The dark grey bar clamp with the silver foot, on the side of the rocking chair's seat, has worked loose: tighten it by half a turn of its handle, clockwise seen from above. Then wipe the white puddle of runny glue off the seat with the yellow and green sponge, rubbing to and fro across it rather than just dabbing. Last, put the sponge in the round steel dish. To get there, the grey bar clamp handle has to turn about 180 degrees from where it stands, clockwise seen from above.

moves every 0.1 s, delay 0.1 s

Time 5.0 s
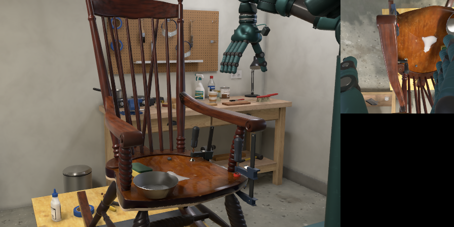C510 R562511562500600500409500458126t500424645i535574647m512574647r488574647l465574647

hold
Ri500503499l500503499
Ri500511495l500511495
Ri500517491l500517491
Ri500521487l500521487
Ri500517489l500517489
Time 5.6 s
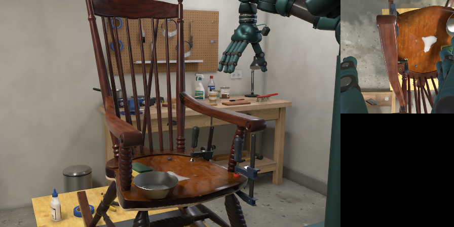C510 R562511562500600500409500458126t500424645i535589639m512574647r488574647l465589639

Ri500512492l500512492
Ri500508494l500508494
hold
hold
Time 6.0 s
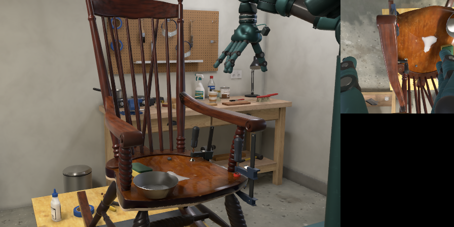C510 R562511562500600500409500458126t500424644i535602630m512574647r488574647l465602630

R494505504500501501500t500504500m500496500r500496500
R485513511501501502500t500507500m500493500r500493500
R474524519502502503500t500510500m500490500r500490500
R467531524503503505500t500511500m500490500r500490500
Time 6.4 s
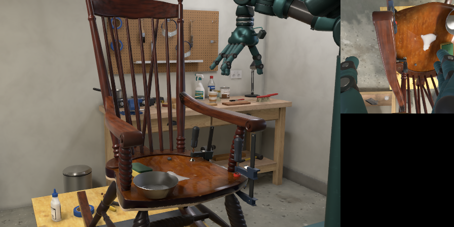C510 R559514565498600501409499459121t500429645i535602629m512568647r488568647l465602629

R462535527504504506500t500510499m500490499r500490499
R460536529505504506500t500508499m500490499r500490499
R459537530505505507500t500506500m500489500r500489500
R459537529505508507500t500506499m500489500r500489500
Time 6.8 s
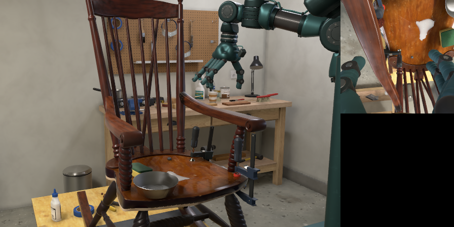C510 R543528576491599506407494464098t500439645i535603629m512555646r488555646l465603629

R459537528506512507500t500507499m500488500r500488500
R459537528507515506500t500508499m500488500r500488500
R460537529508517506500t500509500m500488500r500488500
R460537529510519505500t500510500m500488500r500488500
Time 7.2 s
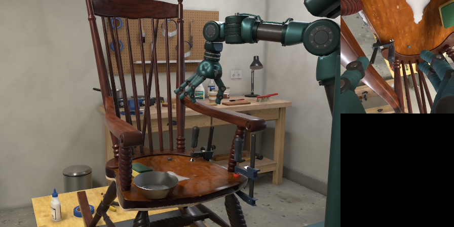C510 R527543587485598515403489479078t500445644i535603629m512542647r488542647l465603629

R466539531513520504500t500510500m500488500r500488500
R476542532515521501500t500511500m500495500r500495500
R490543533516521499500t500511500m500495500r500495500
R503540531515519497500t500510500
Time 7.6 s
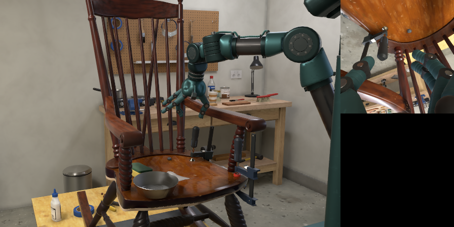C510 R515559600489593534401486504058t500455644i535603629m512531647r488531647l465603629

R512532526513516496500t500511500
R513525520511512495500t500504500m500499500r500499500
R509516513508508496500t500508499i500499501m500493499r500493499l500499501
R504508506t500501500i500500499m500499500r500499500l500500499
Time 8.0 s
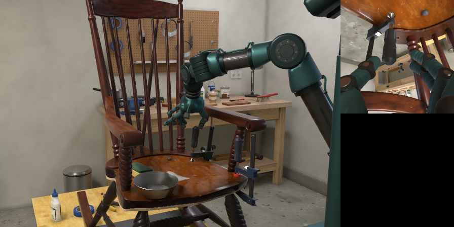C510 R519571610502587550403489522047t500463645i535603629m512528647r488528647l465603629

Rt500504500m500501500r500501500
Rt500504500i500500499m500499500r500499500l500500499
Rt500512497i500499500m500492498r500492498l500499500
R501501500500499500500t500502500i500504497m500501500r500501500l500504497
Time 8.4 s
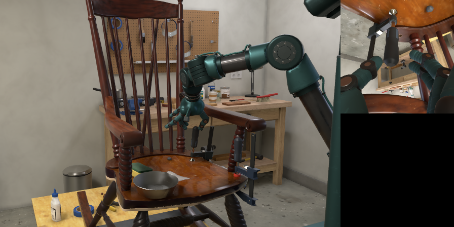C510 R520572611504585552403490523041t500467644i535599633m512526646r488526646l465599633

R502504502500496500500m500502500r500502500
R504508505499492500500t500499501m500505501r500505501
R505512508499488500500
R507514509499485501500t500501500i500503497l500503497
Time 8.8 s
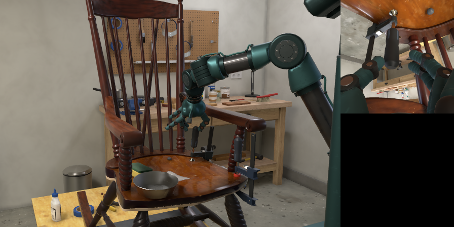C510 R520574612500586551402490517038t500470644i535600631m512526646r488526646l465600631

R507514508499485501500
R507512507499487501500
R505510506500490500500i500503497l500503497
R504508505500492500500
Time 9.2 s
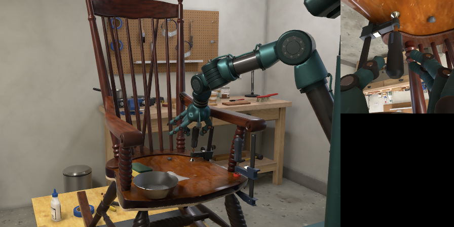C510 R523579615490586550401490498039t500470644i535600631m512527646r488527646l465600631

hold
hold
hold
Ri500502498l500502498
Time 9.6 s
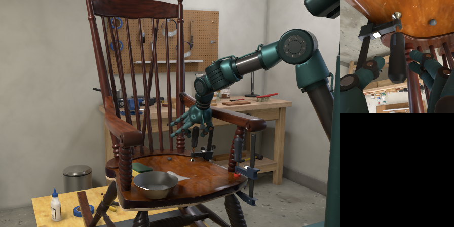C510 R524581616487586549401490492039t500470644i535600631m512527646r488527646l465600631

R500499500500500501500t500503500m500497500r500497500
R501499499500499502500t500507500m500493500r500493500
Rt500510500m500490500r500490500
Rt500512500i500503497m500488500r500488500l500503497
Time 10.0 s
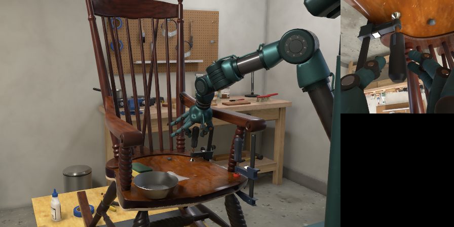C510 R524580616486586549401488492029t500475644i535599632m512522646r488522646l465599632

Rt500511500m500489500r500489500
R500500501t500501499m500500499r500498499
Rt500510496i500501499m500495497r500491496l500501499
R500501501t500518491i500498502m500488493r500484492l500498502
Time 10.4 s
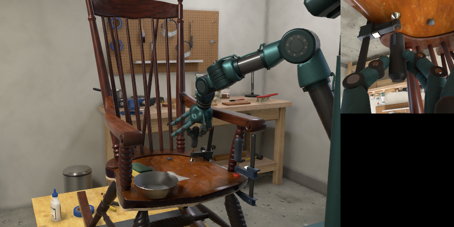C510 R524580616485586549401488492020t500479645i535599632m512516647r488519648l465599632

Rt500517492i500495504m500488495r500485493l500495504
R500500500500502500500t500519492i500494505m500487495r500482493l500494505
R499500500498507501500i500494504m500487496l500494504
R499499500497514501500i500495503l500495503
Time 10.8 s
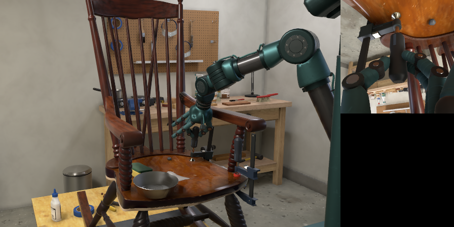C510 R524581616486586549401488493017t500481643i535594637m512514645r488518646l465594637

R498499500495522501500i500497502l500497502
R498499500494528501500
R497499501493532502500
R498500501493534502500
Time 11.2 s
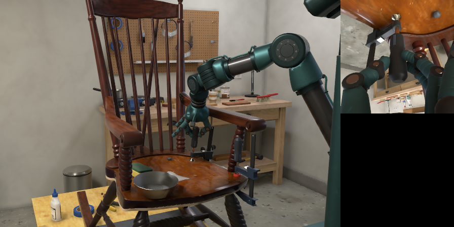C510 R523581616499589545404487525017t500481643i535586642m512514645r488518646l465586642

R498500501493535503500
R498500501493535503500t500521491m500486495r500480493
R499499502494533503500t500520492i500502499m500487495r500482493l500502499
R499500502494531502500t500522490m500485494r500480492
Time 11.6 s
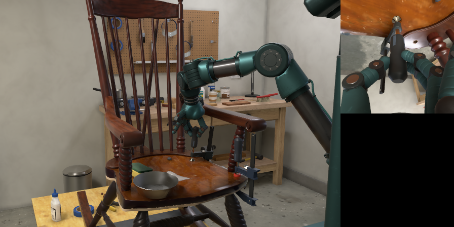C510 R523580616514594533427487567017t500481644i535587642m512514645r488517646l465587642

R500500501495526502500t500525488m500483493r500478491
R500500501496520502500t500526487m500482492r500477490
R501500500498512501500
hold
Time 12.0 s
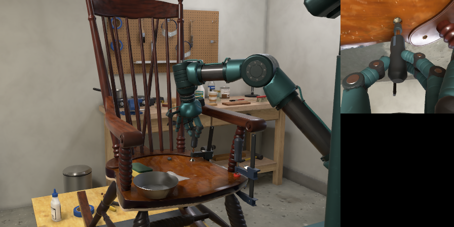C510 R522580617519596521453490588016t500481644i535588641m512514646r488517646l465588641

hold
R501500500
hold
hold
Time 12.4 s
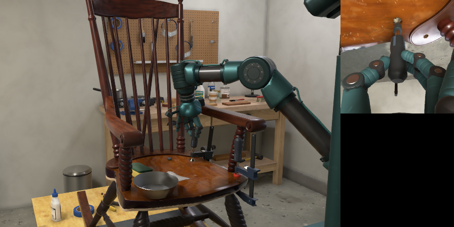C510 R522580616520596521454490588016t500481644i535588641m512514646r488517646l465588641

hold
R501499500t500514494m500491496r500488496
R500499500t500501500m500499500r500499500
R500499500500500501500t500499500m500501500r500501500
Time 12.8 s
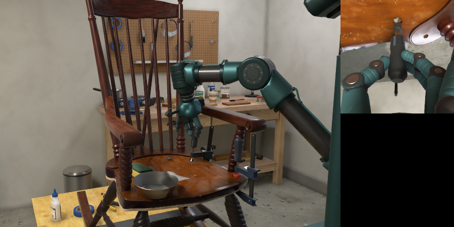C510 R522580617520596521454490588017t500480644i535588641m512514646r488517646l465588641

hold
R501500500t500500499m500501500r500500499
R500501500500498499500t500499500m500501500r500500499
R501501500501491498500t500496500i500501499m500505500r500505500l500501499
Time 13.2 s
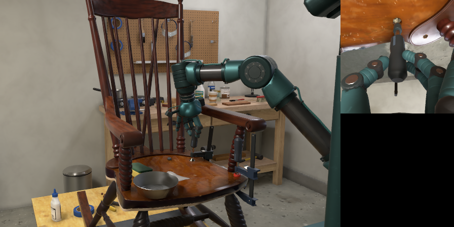C510 R522580617519596521454490588021t500478644i535588641m512516646r488519646l465588641

R502501500503482496500t500492500i500507495m500511500r500508500l500507495
R503500499506473495500t500491500m500511500l500511492
R501501498507465495500t500495500i500509494m500507500r500503500l500511491
R501500498507460496500t500498500i500506495l500506495
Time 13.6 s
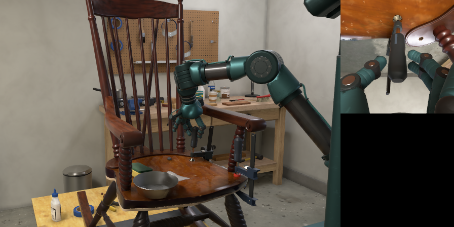C510 R523580617518593531432489572035t500472644i535594636m512525646r488526646l465596635

R502500498508458497500m500500501l500504497
R502500498508459497500t500501500i500504497l500503498
R502500498508461498500l500504496
R502500499506467498500l500503497
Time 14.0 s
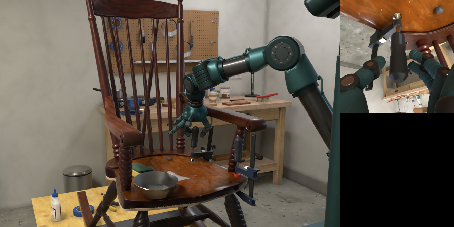C510 R523581616501589546403489523037t500471644i535598634m512527647r488526646l465599632

R502499499505474499500i500504496l500504496
R501500500503485500500l500504496
hold
hold
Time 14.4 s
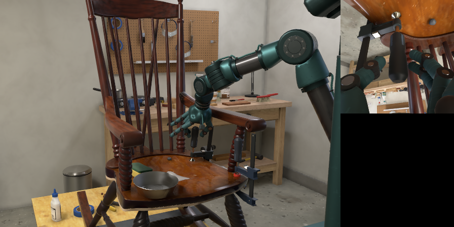C510 R523581616487586550401489492036t500472644i535601630m512526647r488526646l465599633

R500500500500500500500
hold
Rl500504496
R500499500t500503500m500496499r500498500
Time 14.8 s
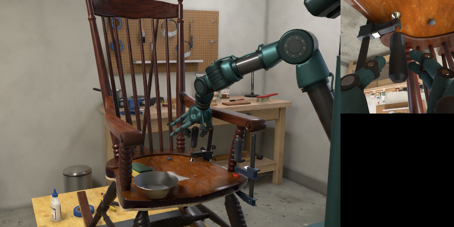C510 R523581616487586550401489492036t500472644i535602629m512526647r488526646l465598633

R500499499t500507500m500492499r500494500
Rt500510500m500489499r500491500l500505496
Rt500511500m500488500r500489500
Rm500494500r500493500
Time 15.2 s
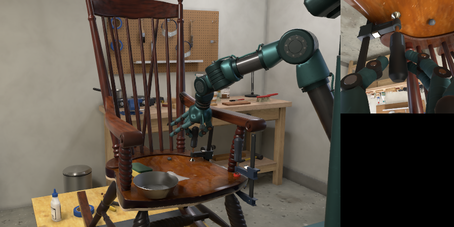C510 R523580616487586550401489492023t500478644i535602629m512518646r488520646l465599633

Rt500506497i500498502m500496498r500496498l500502498
Rt500516492i500496504m500489494r500488494l500498502
Rt500526486i500494505m500481490r500479490l500494505
Ri500494505l500493506
